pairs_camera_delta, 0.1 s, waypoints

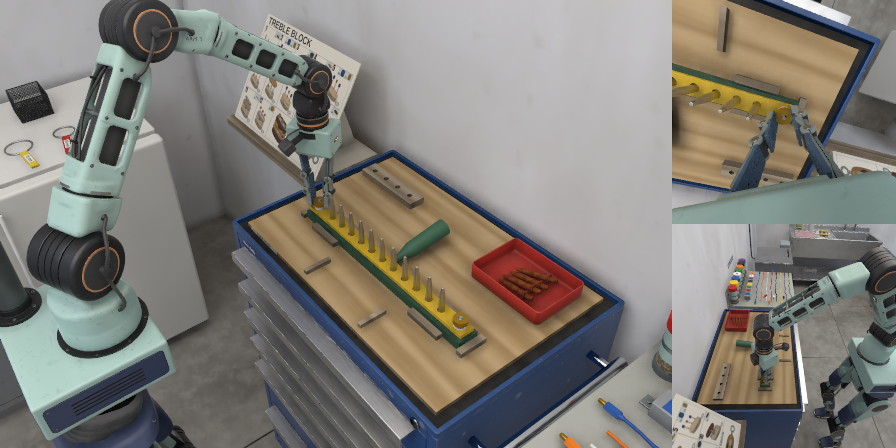R -35 -59 1407, 5 78 63, -92 -21 34, 25. Base. Camera 905, -6 -78 -63

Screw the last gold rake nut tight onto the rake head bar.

position x=+1 y=+0 z=-1 rotation rx=+1.3 ry=+17.4 rz=+14.1 grip=-25 | base forward=+0 left=+0 turn_left=+0.0
